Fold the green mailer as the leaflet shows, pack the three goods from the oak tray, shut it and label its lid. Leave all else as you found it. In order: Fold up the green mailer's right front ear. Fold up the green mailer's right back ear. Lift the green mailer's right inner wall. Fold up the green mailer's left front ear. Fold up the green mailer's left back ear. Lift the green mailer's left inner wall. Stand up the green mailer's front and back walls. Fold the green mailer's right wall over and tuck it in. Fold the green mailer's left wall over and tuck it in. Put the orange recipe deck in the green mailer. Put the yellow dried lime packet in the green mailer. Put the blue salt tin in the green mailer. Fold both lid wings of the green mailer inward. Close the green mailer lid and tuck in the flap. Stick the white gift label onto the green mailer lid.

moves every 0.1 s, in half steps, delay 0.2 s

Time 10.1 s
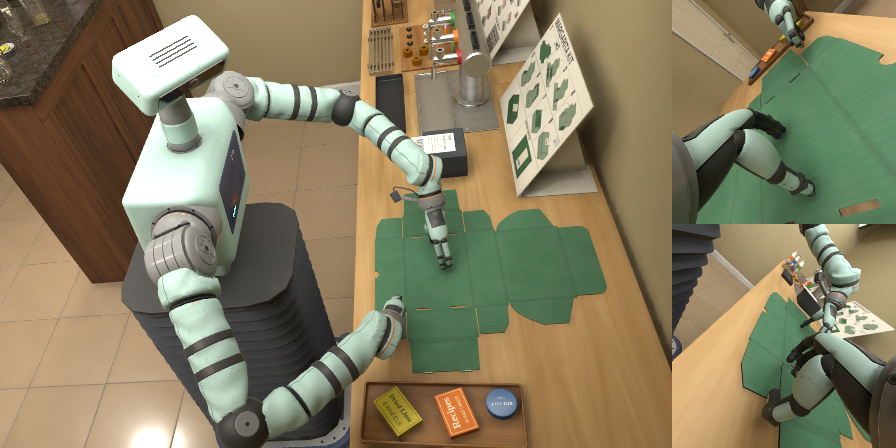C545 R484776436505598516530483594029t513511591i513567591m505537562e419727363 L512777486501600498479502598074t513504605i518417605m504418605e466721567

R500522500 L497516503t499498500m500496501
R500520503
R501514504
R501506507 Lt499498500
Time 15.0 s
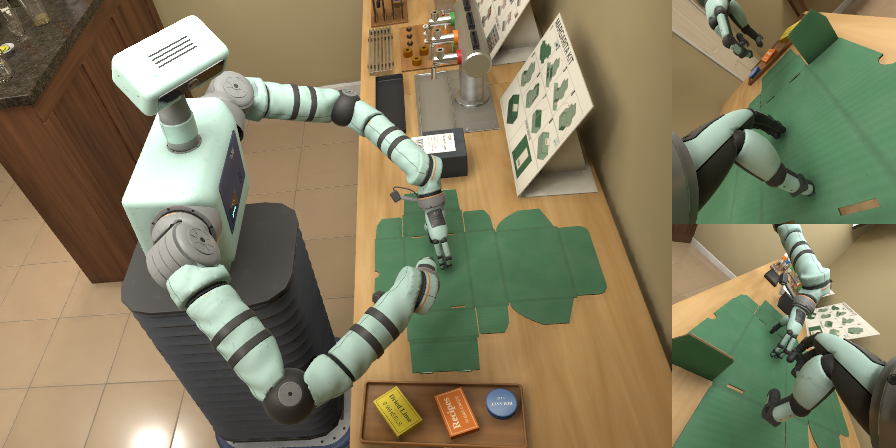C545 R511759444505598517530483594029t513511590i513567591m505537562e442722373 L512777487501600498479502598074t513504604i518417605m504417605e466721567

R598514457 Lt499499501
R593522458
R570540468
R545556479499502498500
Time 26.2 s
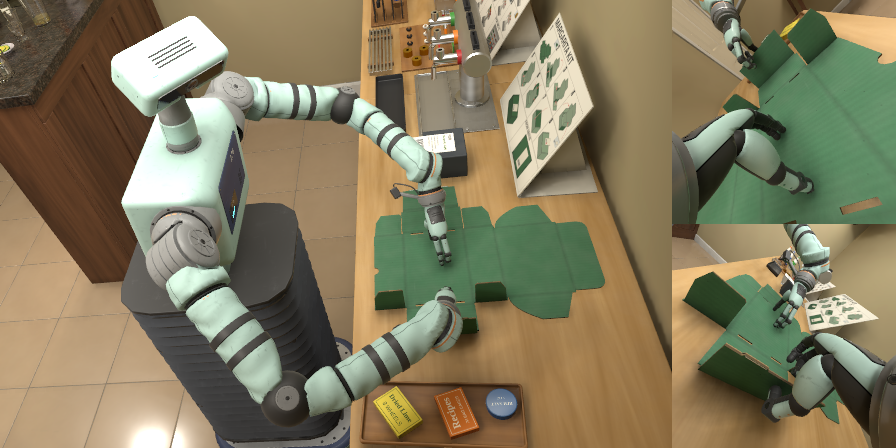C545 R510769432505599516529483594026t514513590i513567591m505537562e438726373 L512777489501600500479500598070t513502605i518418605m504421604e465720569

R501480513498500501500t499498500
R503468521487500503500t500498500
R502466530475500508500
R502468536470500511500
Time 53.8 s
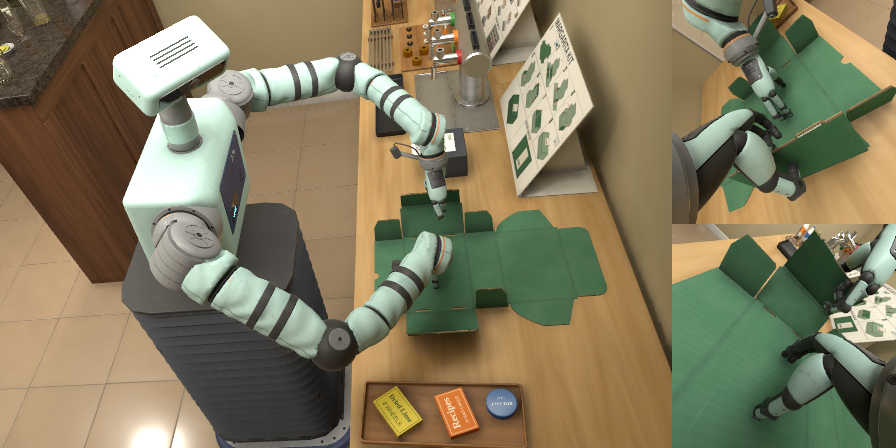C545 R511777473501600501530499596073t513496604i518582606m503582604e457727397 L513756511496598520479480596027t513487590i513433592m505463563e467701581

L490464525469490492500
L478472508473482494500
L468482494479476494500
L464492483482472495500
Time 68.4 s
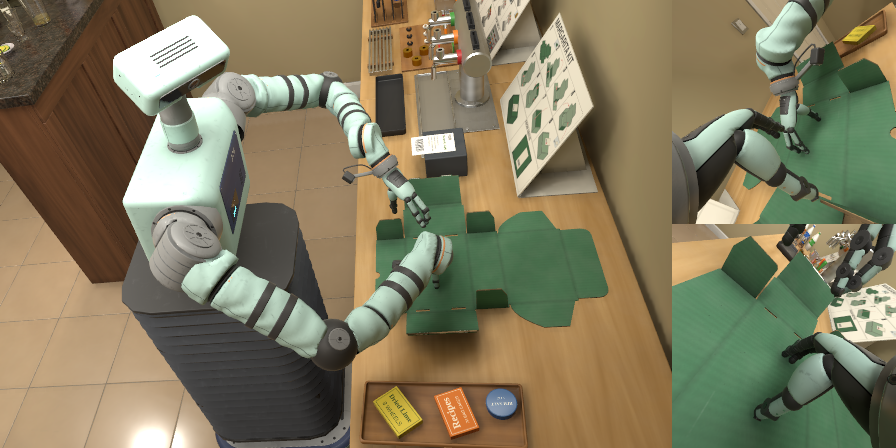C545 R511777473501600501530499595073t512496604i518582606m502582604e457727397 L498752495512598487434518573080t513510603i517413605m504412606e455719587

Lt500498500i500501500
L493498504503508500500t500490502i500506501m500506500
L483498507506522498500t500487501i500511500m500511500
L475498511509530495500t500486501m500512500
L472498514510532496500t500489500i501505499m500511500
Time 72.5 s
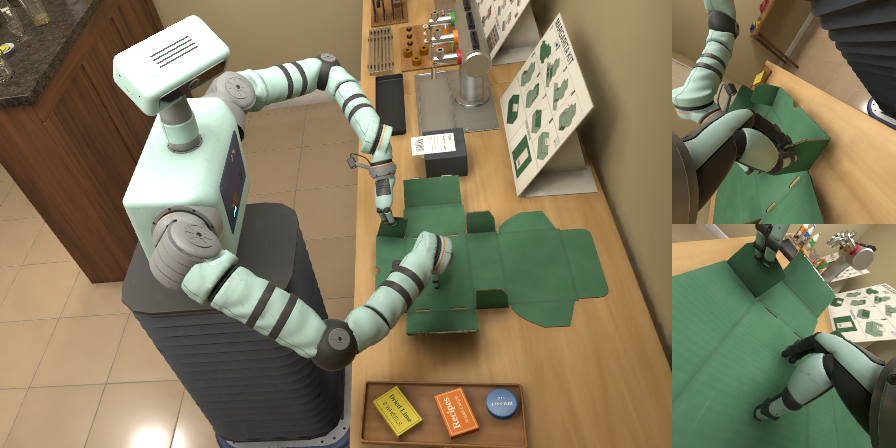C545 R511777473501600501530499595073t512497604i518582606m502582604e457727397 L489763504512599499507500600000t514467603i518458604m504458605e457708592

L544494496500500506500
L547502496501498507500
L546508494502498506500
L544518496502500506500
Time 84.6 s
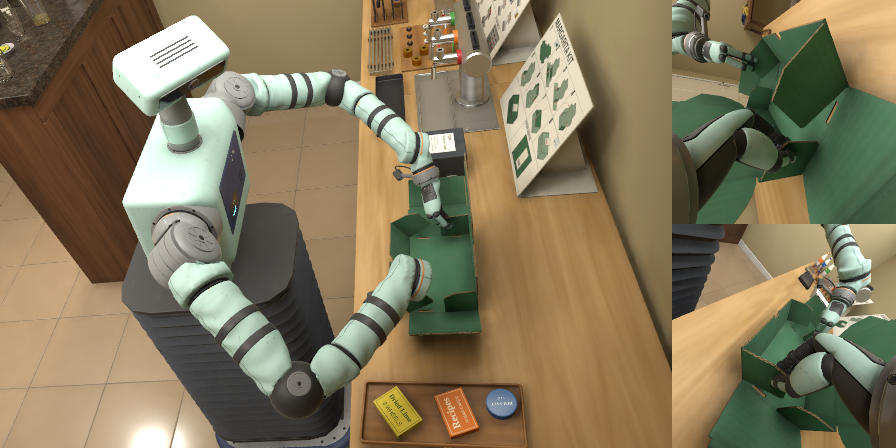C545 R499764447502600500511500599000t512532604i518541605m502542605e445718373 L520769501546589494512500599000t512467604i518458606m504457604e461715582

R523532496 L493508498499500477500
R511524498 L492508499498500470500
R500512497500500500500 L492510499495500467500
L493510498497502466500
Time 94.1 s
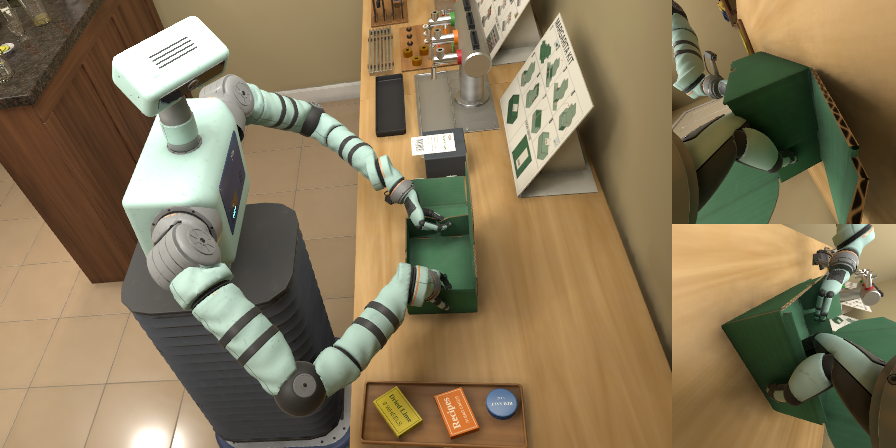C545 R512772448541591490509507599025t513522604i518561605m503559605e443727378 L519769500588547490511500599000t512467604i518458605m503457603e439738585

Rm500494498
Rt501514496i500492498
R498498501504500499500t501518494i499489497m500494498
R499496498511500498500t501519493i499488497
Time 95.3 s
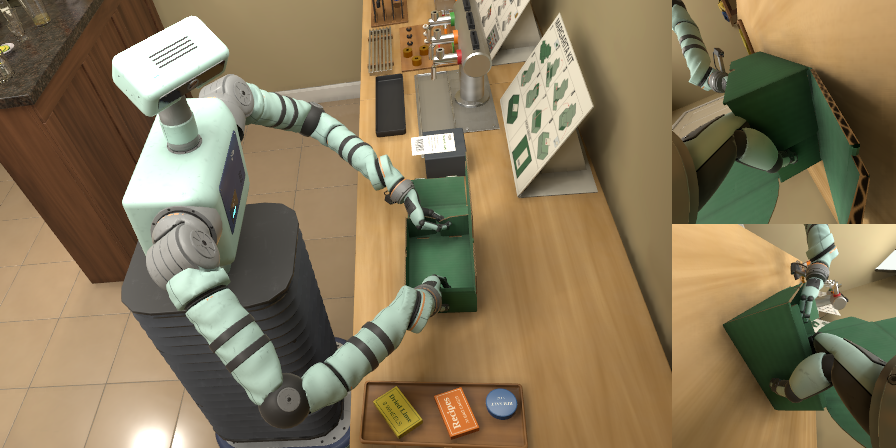C545 R511772445543589511508483598012t512532602i518556605m504556606e435730374 L519769501588547490511500599000t512467604i518458605m503457603e439738585

R498510501476500500500t503520491i499481493m500485493
R497508503478500496500t503518493i499484494m500487495
R498506504486500496500t503513495i499488496m500489496
Rt504516493i499486495m500489495
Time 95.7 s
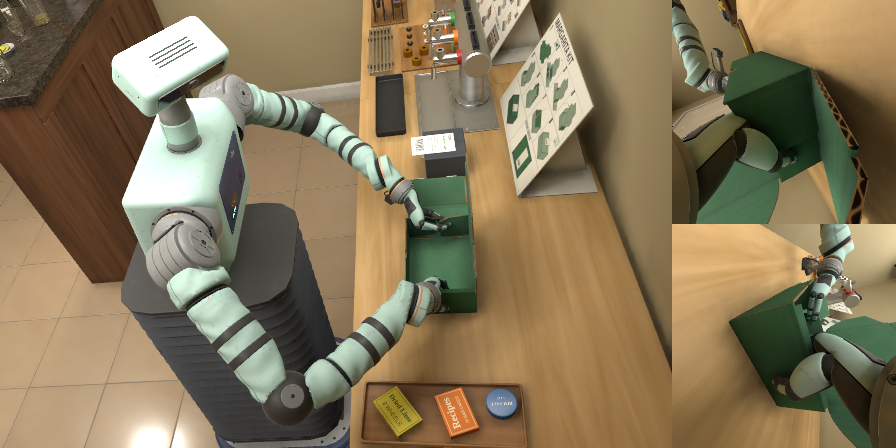C545 R511773445544590499508497600006t511533602i518552604m504552604e438729375 L519769500588547490511500599000t512467604i518458605m503457603e439738585

R500506500497500500500t505520491i499485494
Rt505522489i499484493m500489494
Rt505523489i499483493m501487494
hold
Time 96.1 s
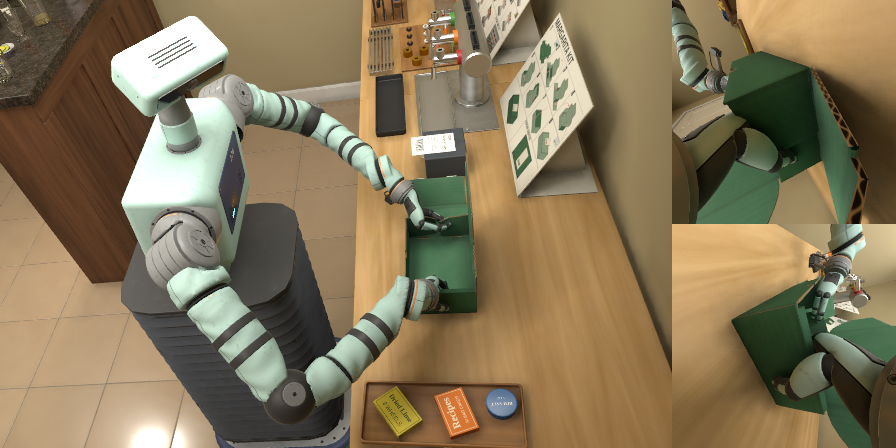C545 R511773445545589496509500600006t512533602i518551604m503551604e438729375 L519769500588547490511500599000t512467604i518458605m503457603e439738584

hold
hold
hold
R500504503 Lt504474487i497519490m501506497
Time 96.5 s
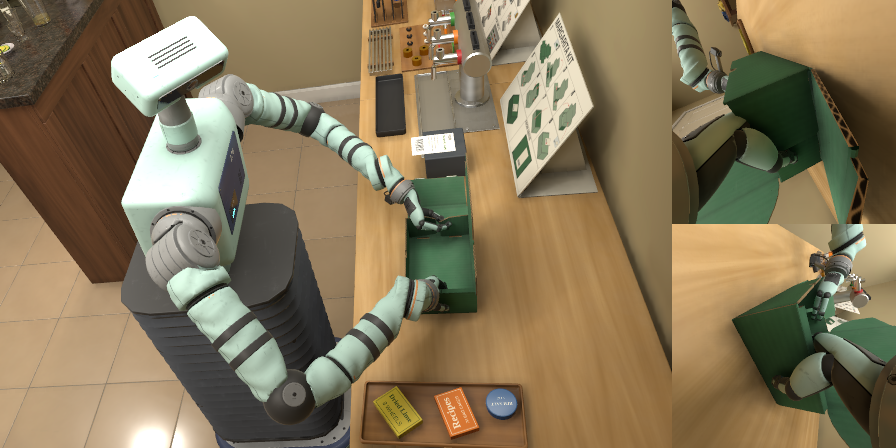C545 R511773445545589496509500600003t512534602i517550604m505550604e438729375 L519769500588547490511500599000t512468604i518458605m503457604e439738585

Lt501489496i499507497m500502499
Lt500501500i500499500m500499500
Lt500501500m500499500
Lt500501500i500499500m500498500
Lt500501500i500498500m500498500
Lt500504500i500494500m500495500
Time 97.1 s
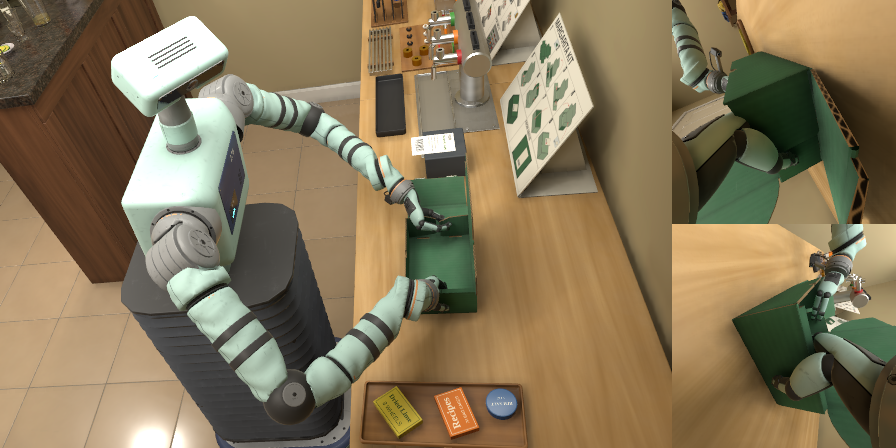C545 R511773445545589496509500600003t512534602i517550604m505550604e438729375 L519769500588546490511500599001t512470605i518456606m503456604e439738585

Rt506521490m499488493 Lt501510500i500486500m500489501
Lt501514500i500484500m500486501
Lt500516500i500482500m500482501
Lt500517500i500482500m500484501
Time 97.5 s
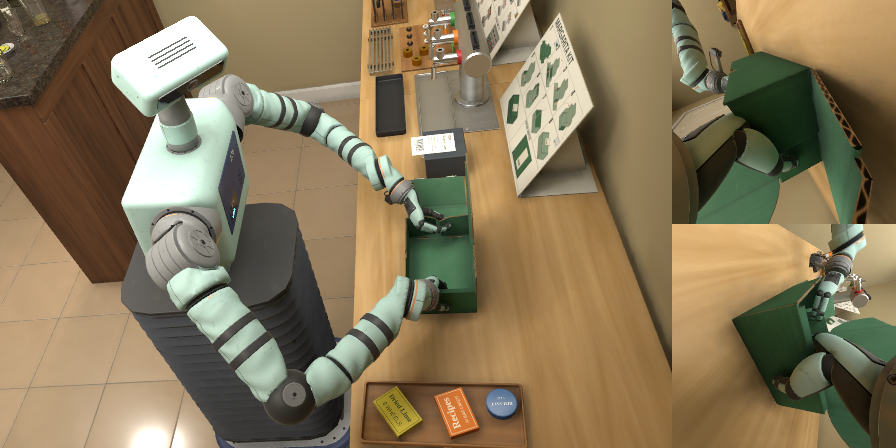C545 R511773445545589496509500600003t512534602i517550604m503550604e438729375 L519769500588546490512500599016t512476605i518447606m503448604e439738585

Lt500518500i500482500m501481501
Lt500515500i499485500m501484500
Lt500509499
hold
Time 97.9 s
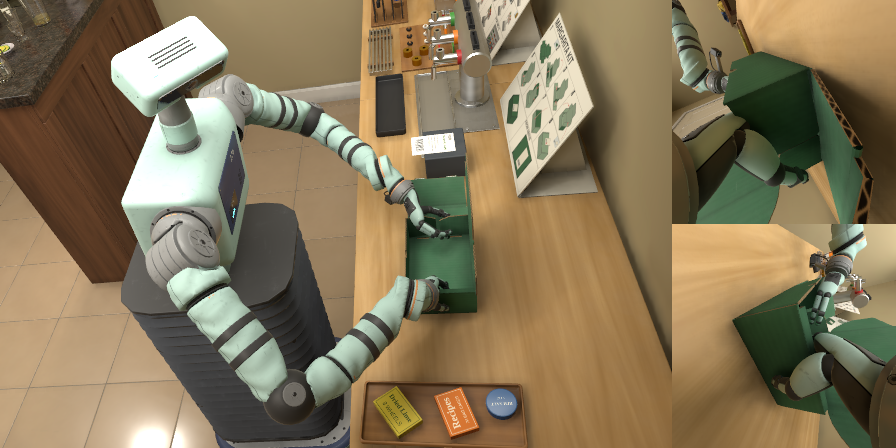C545 R511773445545589496508500600003t512534602i517549604m502550604e438729375 L519769500588546490511500599059t513497605i518424606m503426606e439738585

hold
L500516506499500487500
L501512504500500500500
L503506503502498514500
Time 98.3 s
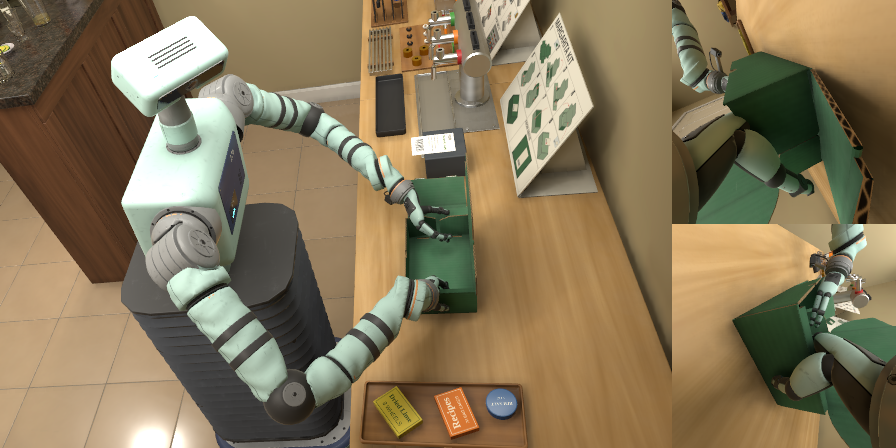C545 R511773445545589496508500600003t512534602i517549604m502550604e438729375 L518769500588547490511500599072t512503604i517418606m504419605e439738585

L504498499501498523500
L506490498502498527500
L503486497504498531500
L499480498503498534500
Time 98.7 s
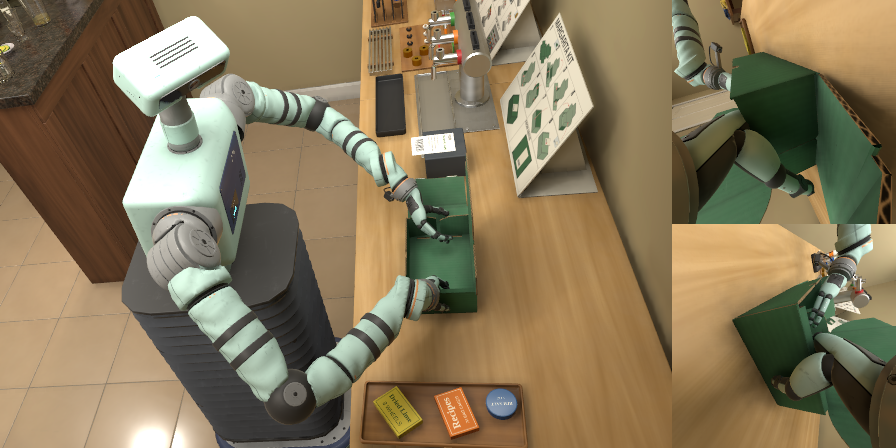C545 R512773445545589496508500600003t512533602i517549604m502549603e438729375 L519770500577563493510500600072t512503604i517418606m504418605e447731585

L487464501503500534500
L476446503502500533500
Rt505521490i500486494m502488493 L475432508499502533500
L480424517498504534500
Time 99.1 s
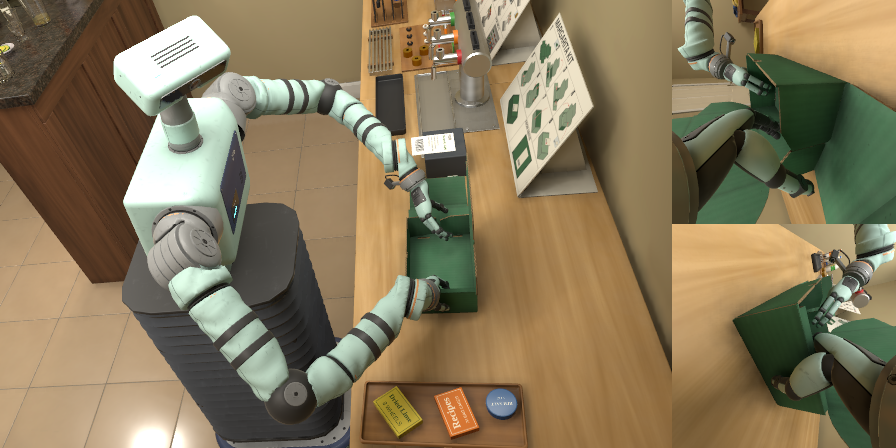C545 R512773445545589496508500600003t512533602i517549604m502549603e438728375 L517765500561579495509500600072t512503604i517418606m504418605e456718587

R497500500 L491420535494504532500
R497498500 L501422552487504527500
R497498487 L512446574481502514500
R496498474 L519478595476500503500
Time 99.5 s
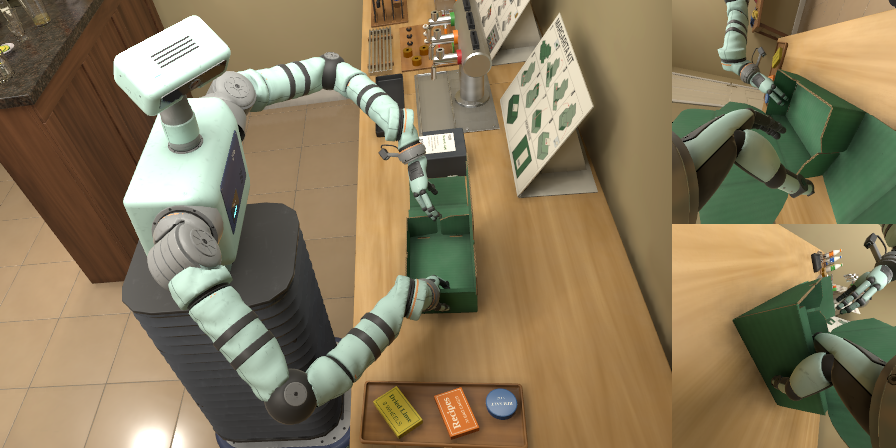C545 R512773445545589496508500600003t512533602i518549604m501549603e438728375 L513747508538592489510508599072t512503604i517418606m504418605e457703593

R494498468 L523498599476496497500
R494498466t503521490e482498486 L521506591481494493500
R495500464t502518492i499486494m503489494 L513506555488496495500
R497500466t500512496i500491497m503492496 L505502517
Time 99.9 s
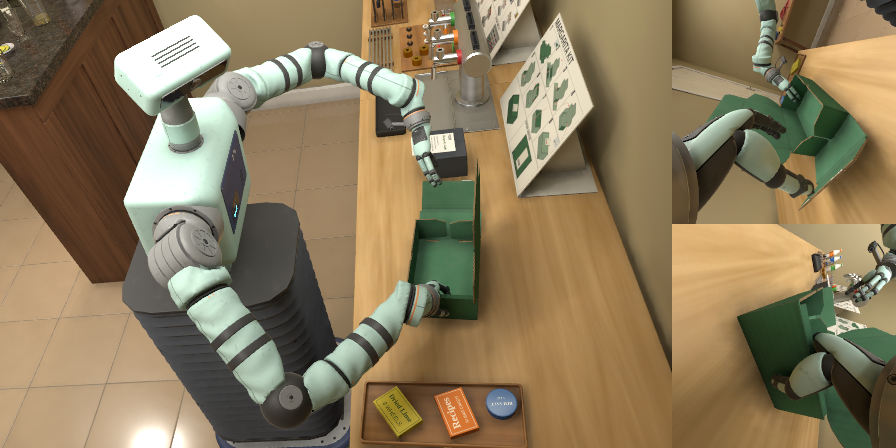C545 R511773439545589496509500600003t513533602i518550604m501548603e435727371 L518745528539588474509524597072t512503604i517418606m504418605e446706602

R499502477t501515494i500489495m503491495
R498506491t501518492i500486494m502489494 L497498497502500499500
Rt502521490i499484493m501488493
hold
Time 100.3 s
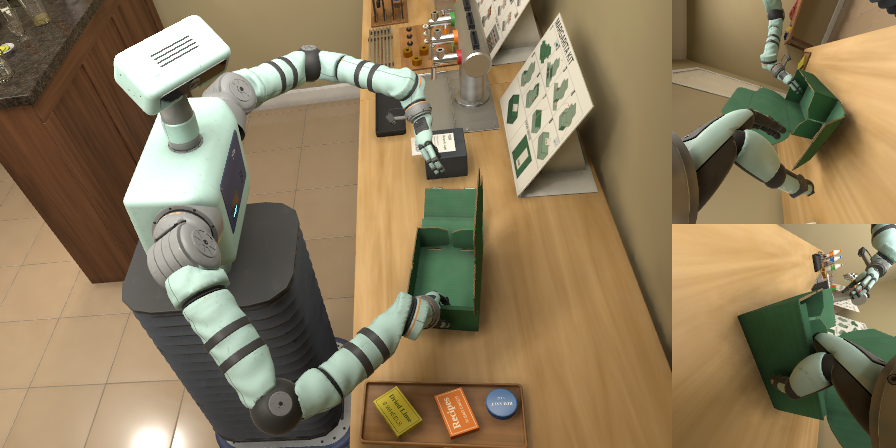C545 R511773434545589496509500600003t513533603i518550604m504549603e433726369 L519745530540587473509526596072t512503604i517418606m504418605e444707603

hold
Ri498485493
hold
hold
L499496498
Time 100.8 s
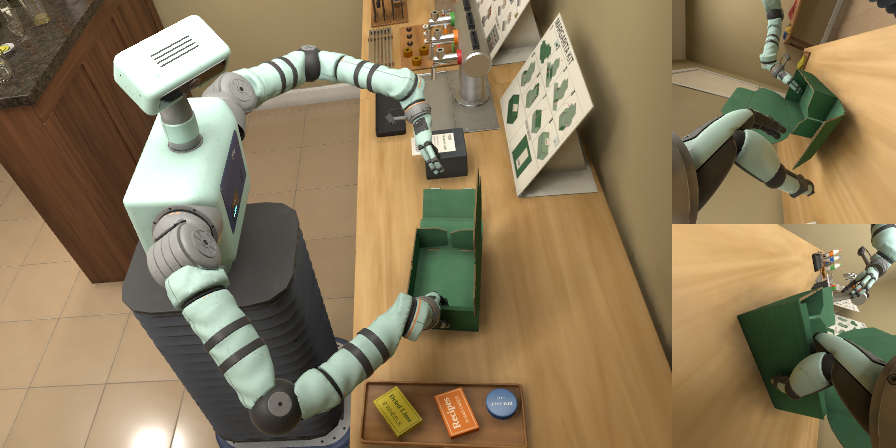C545 R511773434545589496509500600003t513533603i517550604m505549603e433726369 L519745530540587473509526596072t512503604i517418606m504418605e444707603

L497496497
hold
hold
R499502498
R499498498 L497500500
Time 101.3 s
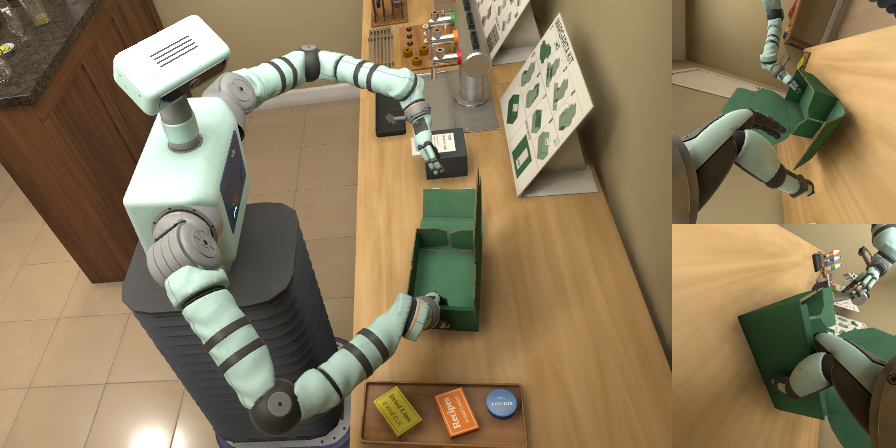C545 R510773434545589496509500600003t513533603i516550604m505549603e433726369 L518745530540587473509526596072t512503604i517418606m504418605e444707603

R497498497500492500500 L481512506497494500500
R497498497500482500500 L465526515496490501500
R497498500500480500500 L473546518494494500500
R497500500502482499500 L489564515492498499500
R500502500502488499500t500514495i501489496m499490495 L498572510490500501500
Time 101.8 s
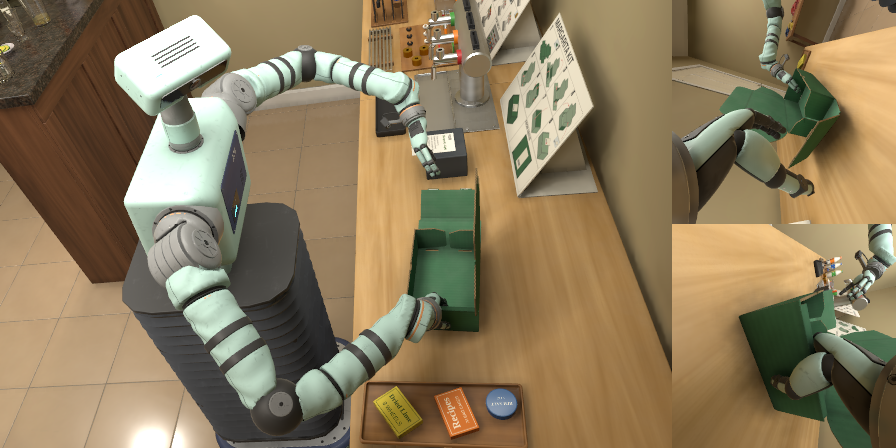C545 R510773434545589500500500600003t513533603i516550604m505548603e434725369 L514750532541587473504528596072t512503604i517418606m504418605e438710605

R500504500t500513495m499491495 L500566500492500499500
Rt500517493i501487495m500490495 L498550480496500501500
R499504498t501521490i501486493m500490494 L496530459
Rt502522489i500485493 L497514445503500500500
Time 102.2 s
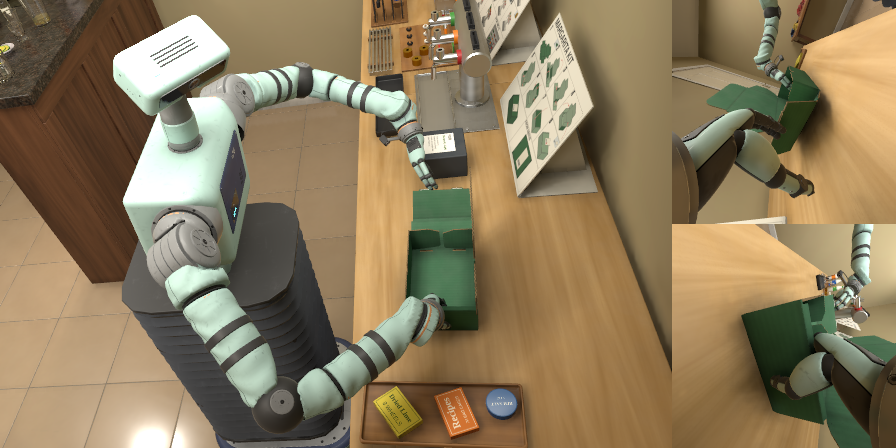C545 R510773434545589503493500600004t513532603i516549604m503548603e435725369 L514765533541585467504535594072t512503604i517418606m504418605e436722601

Ri499486493 L495504440502500499500
Rt501522490i499486494 L497494445489500499500
L498484452474500501500
R500504500 L496482453464500502500i501496499e491546471
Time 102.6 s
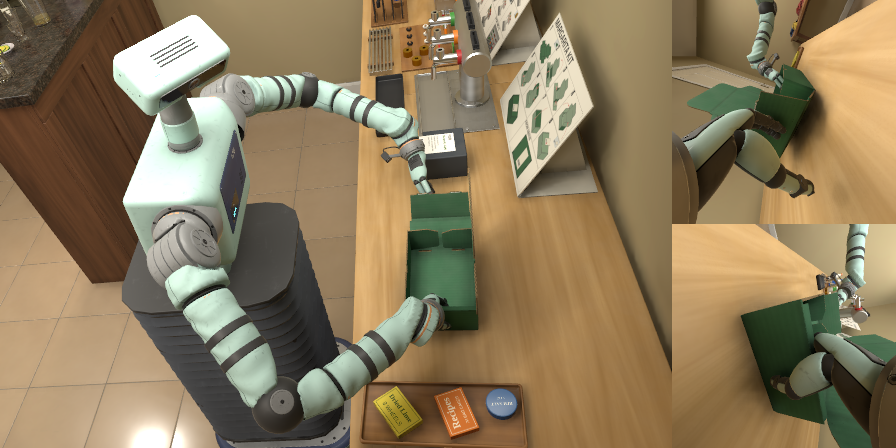C545 R510773434545589503493500600003t512533603i517549604m501547602e435725369 L513768520541584464504537593070t512503604i517422607m504419605e439725596

L496484453463500500500i501494498
L498488449464500502500i502495498
L498488443466500501500
L497490442472498501500
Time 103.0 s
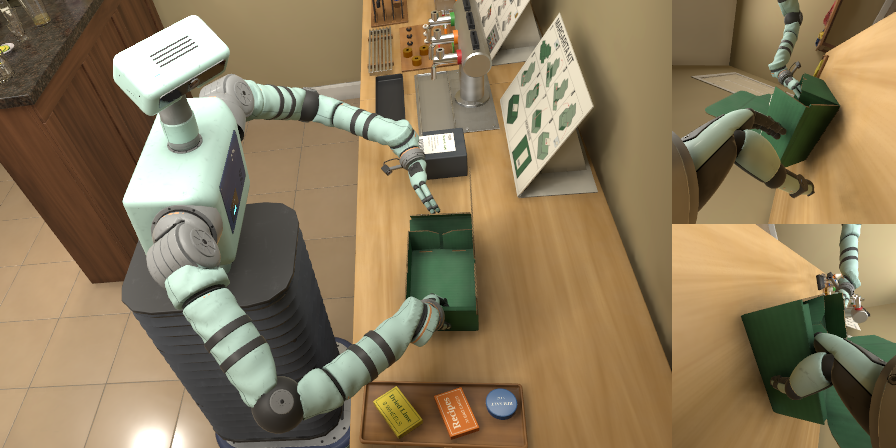C545 R510773434545589503494500600003t512532603i518549604m501547602e435725369 L513764511540573445504558581072t512503604i517419605m504418605e437736589

L497490445477498501500
L496492447480500502500i501500500
L496496447482500500500
L499500450487500501500i501501501
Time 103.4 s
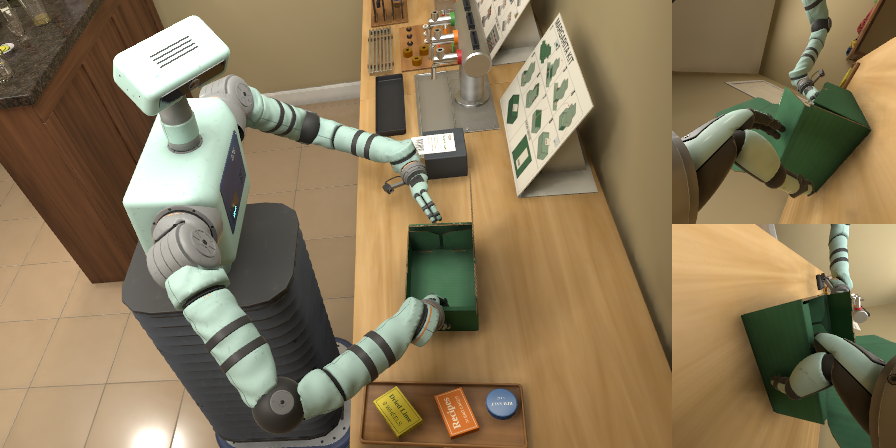C545 R510773434545589503494500600003t512532603i518549604m501547602e435725369 L512762498540561431503574567073t512503604i518417604m504418605e436745578

L501502456492500499500i500501501e509512465
L500502473
L501500492i500502501
hold
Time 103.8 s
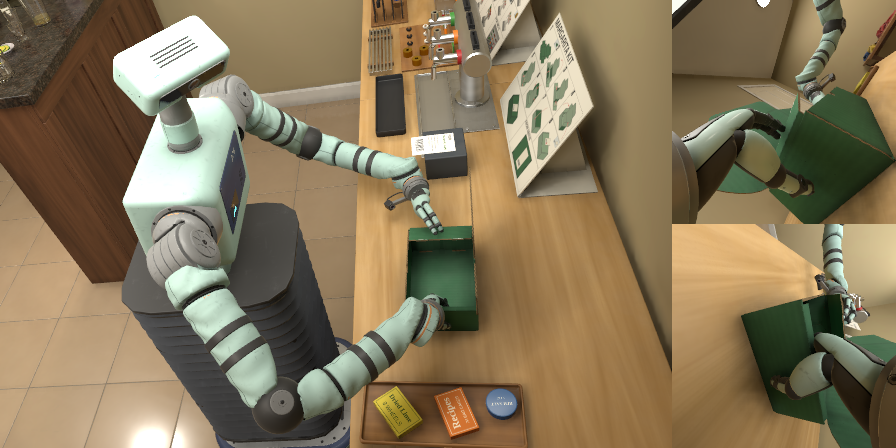C545 R510773434545589503494500600003t512533603i518549604m501547602e435725369 L512762487539554426503580560073t512503604i518417605m504418605e436748571

Lt501499501
Li500502500
Rt500522489i499485493m503491495 L499500498503500500500t501498501i499500500m500503500
L499504496516500500500t500499500m500508500
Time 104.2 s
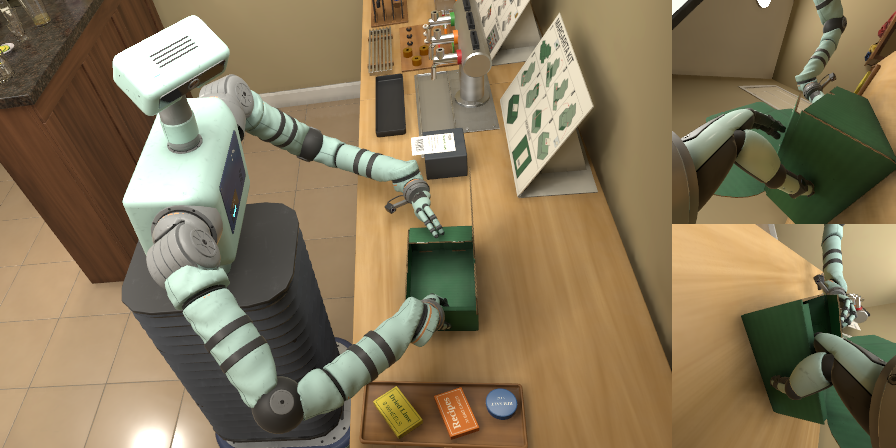C545 R510773434545589503494500600003t512533603i518549604m501547602e435725369 L512762487540554426503580560073t512504604i518417605m504418605e437748571

L499508490531500499500t501500500m500512500
L501510489538500498500m500512500
L499512490538500498500t501493501i500505501m499500500
L499510493538500498500t500492501m500497500
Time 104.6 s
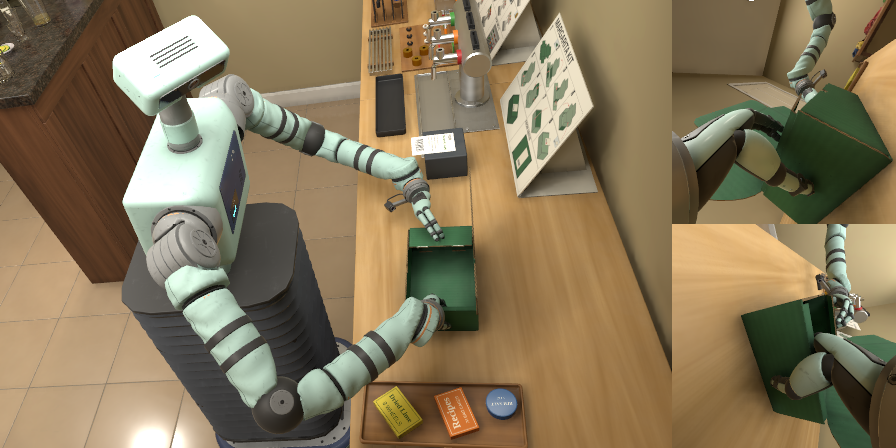C545 R510773434545589503494500600003t512533603i516549604m504548602e435725369 L512765486540568438503566575068t513504605i517417605m504428605e442742576

L499510493538500498500t500492501i500505501m500498500e572408525
L499512493538500498500t500495500i500503500m501503500e581390511
L499512496538500501500e581384493
L497510497538502501500e561410478
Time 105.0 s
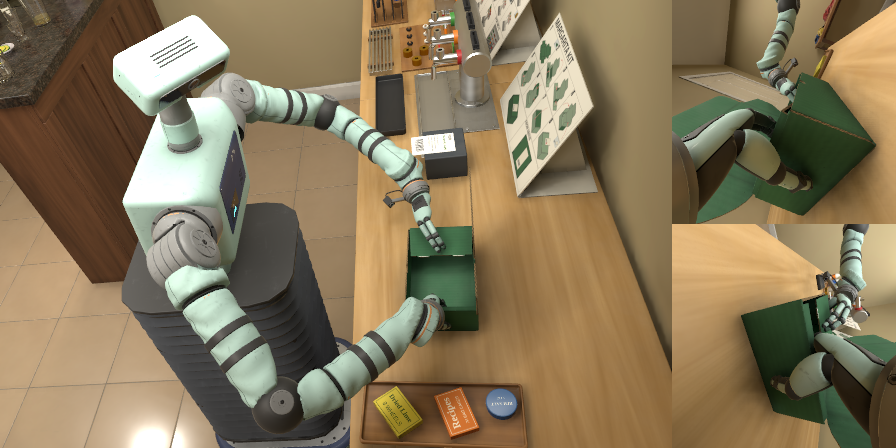C545 R510773434545589503494500600003t512533603i516549604m505548602e435725369 L512768485541580457504546589062t512498605i517421606m503426605e458722581

L496510498540502500500t501497500i500503500m500503500e534458475
L497510500540500500500t500496500m500502500e520488474
L498508501538498498500t500496500i500503500e519490470
L498506501536498498500t500496500i500503500m500502500e520486469
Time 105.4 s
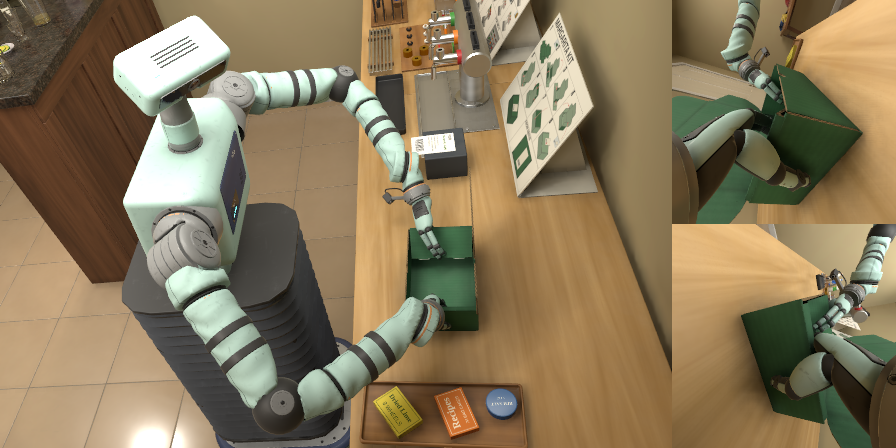C545 R510773434545589503494500600003t512533603i516549604m505548602e435725369 L512771485542589482505518598056t513495605i517424606m504429605e467710577

L498504501528500499500i500503500m500503500
L498504501518500500500
L498502501
hold
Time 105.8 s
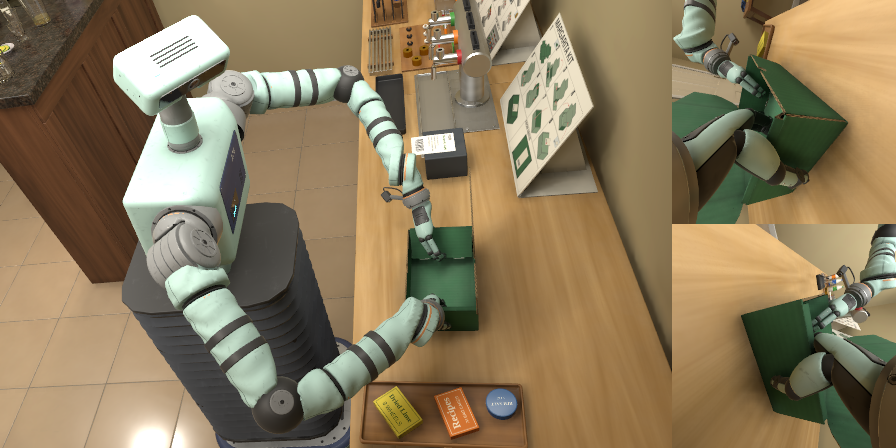C545 R510773434545589503494500600003t512533603i516549604m505548602e435725369 L512772487543590502505495600051t513492605i517426606m504430605e470707572

L499500498
hold
hold
L498498501493500501500
L500498506484500500500
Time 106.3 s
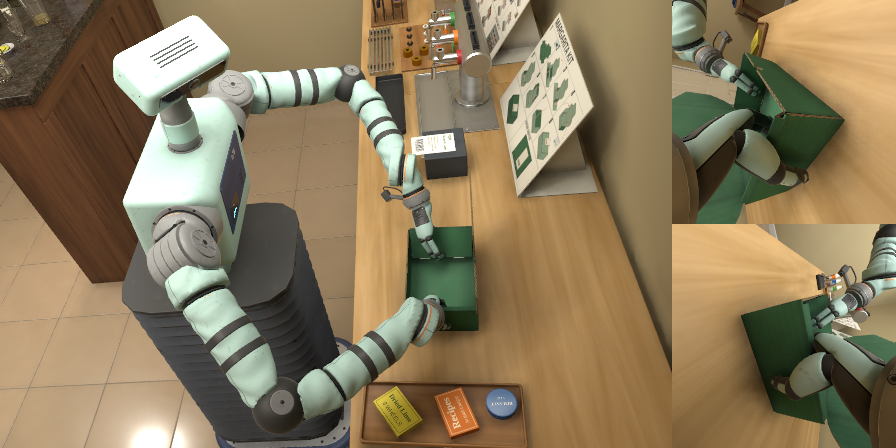C545 R510773434545589503494500600003t512533603i516549604m505548602e435725369 L512772487543590504504493600050t513491605i517427606m504431605e470707572

L499496508480498502500t500497499i500504499m500504499
Rt500521491 L499496511479500503500
L499498511480500502500t500496500i501504500m500504500
L499498508482500500500t500495500i501505500m500505500
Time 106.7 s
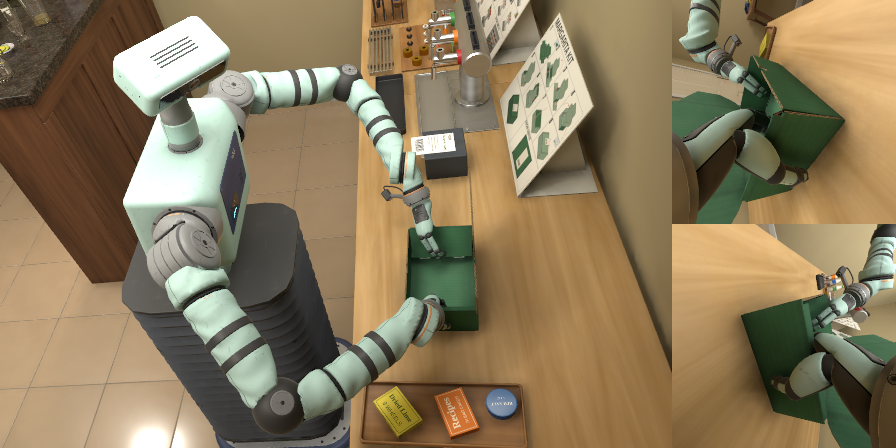C545 R510773434545589503494500600003t512533603i516549604m505548602e435725369 L512771488542590494504505600046t513489605i517428605m504432605e467708577

L499498508487500501500i500505500m500506500
L499500508t500496499i500505499m500506499
L497506503507500499500t500496499i500505499m500507499
L496510501517500498500t500495499i500505500m500507499
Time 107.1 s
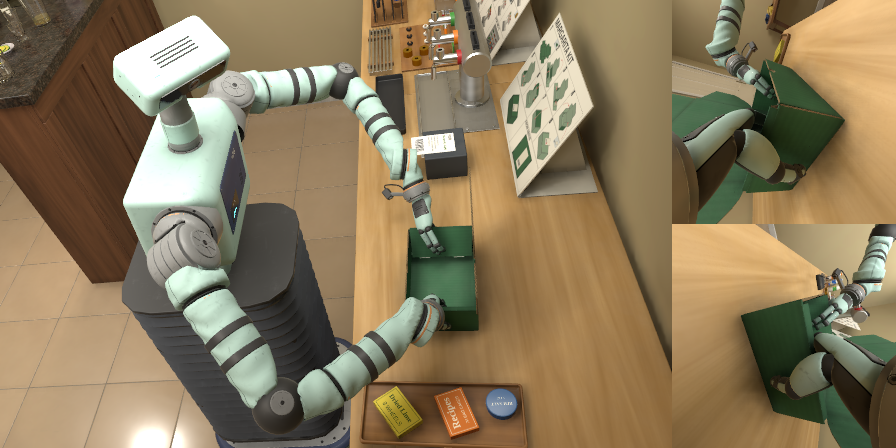C545 R510773434545589503494500600003t512533603i516549604m505548602e435725369 L513771490542589484504516599037t513484604i518433605m504435605e465709580

L496506501513500499500t500495499i500505500m500507499
Lt500494499i500506499m500507499
Lt500494499i500507499m500507499
R498498501 L498498501500500500500t500494499i500507499m500508499
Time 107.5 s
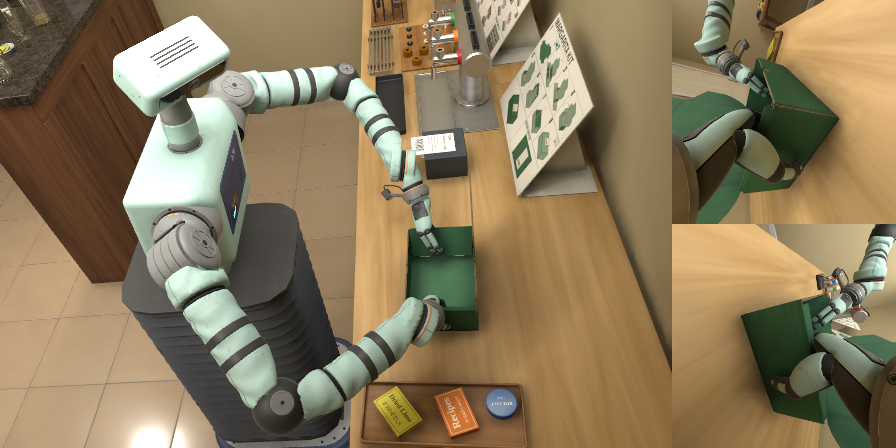C545 R510773434545589503494500600003t512533603i516549604m505548603e435725369 L512772490543590490505508600028t513478603i518437605m503438605e466709578

Lt500494499i500508499m501508499
L500498503t501493499i500508499m501508499
Lt501491498i500508499m500508498
Lt501489497i499509499m500509498
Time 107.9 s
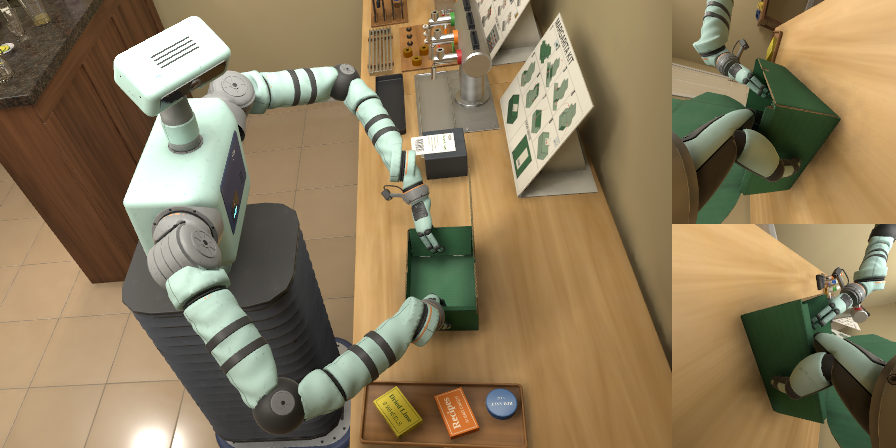C545 R510773434545589503494500600003t512533603i516549604m505548603e435725369 L512772489543590490505509600022t513475603i518440605m503441605e466709578

Lt501488496i499510498m500509497
Lt501486496i499511498m500510498
Lt501485495i500511497m500510497
L497504503506498498500t501484495i500511497m500511497
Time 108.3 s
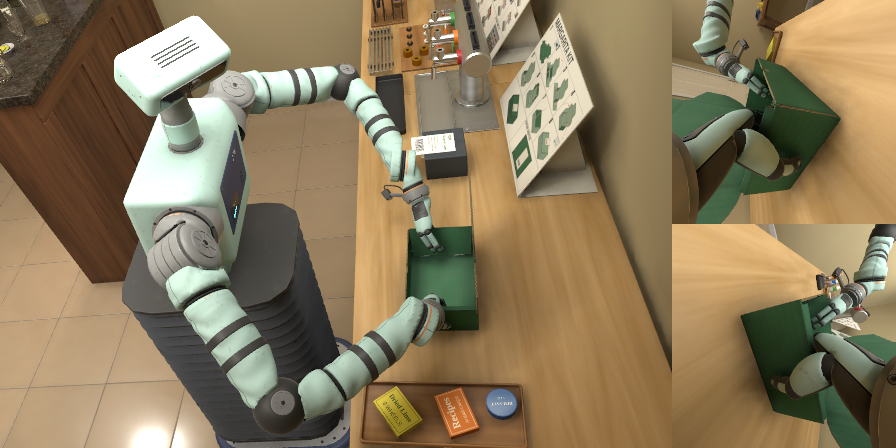C545 R510773434545589503494500600003t512533603i516549604m505548603e435725369 L512772489543590490505508600019t513474603i517442605m503442606e466709578

L497510503516498494500t502482494i500512496m501511496
L498510501514498495500
Lt503483494i500512497m501511497
Lt503482493m500510497
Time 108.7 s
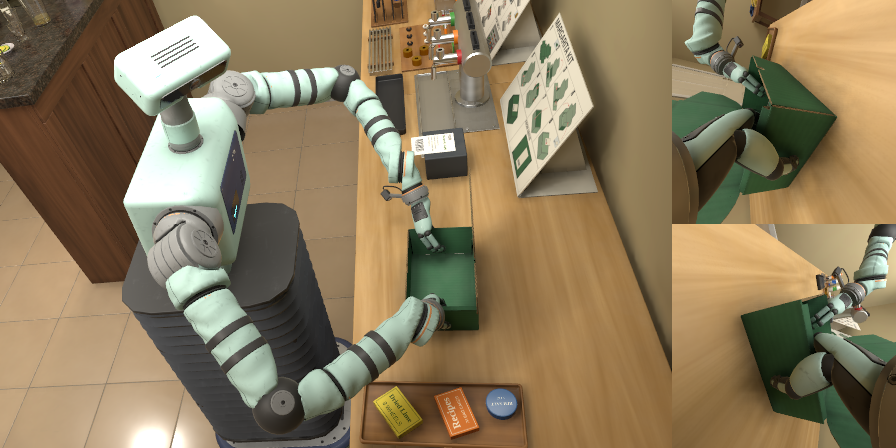C545 R510773434545589503494500600003t512533603i516549604m505548603e435725369 L512773490545589497504501600013t512471602i518445604m503445605e467710577

Lt504481492i499511496m500510496
Lt504479491i499511496m500511496
hold
Lt505477490i500512496m501511496
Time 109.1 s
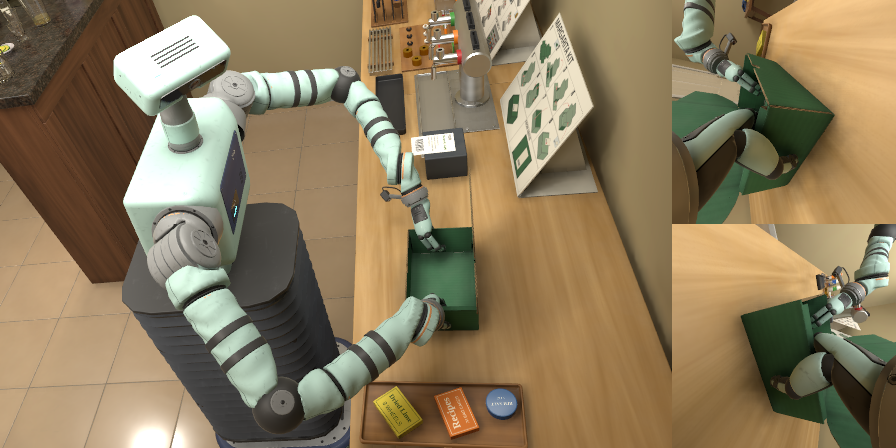C545 R510773434545589503494500600003t512533603i516549604m505548603e435725369 L513773490546589498504500600010t512470602i517448604m503448605e467710577

hold
R498500501503504500500 L502504499498502501500t505476489i499513495m501511495
R498502501506514500500 L509504498496506501500t505475488i499513495m501512495
R497502500507520499500 L514504495493508501500
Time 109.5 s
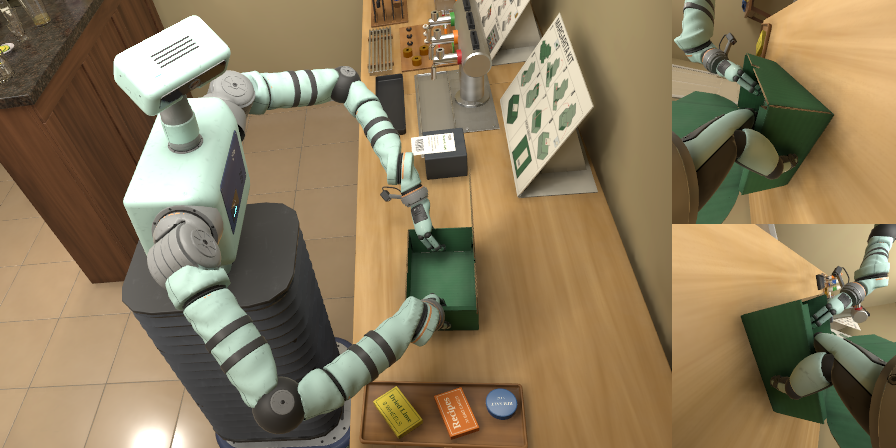C545 R510773434545589503494500600003t512533603i516549604m505548603e434725369 L513773490545589498504500600009t512470602i518449604m503448605e467710577

R497504503510522499500t500522490 L517504495490510501500
R497506503510518499500 L517502495490508501500
R498504504504510499500t502523489 L511502498
hold
